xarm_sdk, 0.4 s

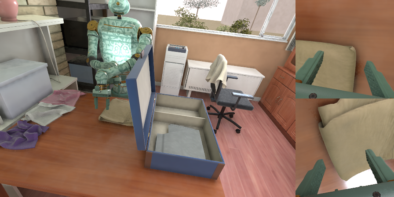R 456 122 94, 47 22 -85, -15 97 17, 72. L 652 127 92, 40 15 -91, -2 -99 -17, 73. Base. Camera 1411 585 709, -84 -17 -52, -25 96 9
right.set_servo_cartesian([455.5, 121.9, 94.2, 168.5, 29.5, -177.1])
right.set_gripper_position(558)
left.set_servo_cartesian([652.1, 127.2, 92.3, -169.5, -22.8, -5.1])
left.set_gripper_position(564)
base.move(0.0, 0.0, 0.0)

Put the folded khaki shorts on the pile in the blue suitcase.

right.set_servo_cartesian([455.5, 120.6, 76.6, 168.5, 29.5, -177.1])
left.set_servo_cartesian([652.3, 127.7, 74.5, -169.5, -22.8, -5.1])
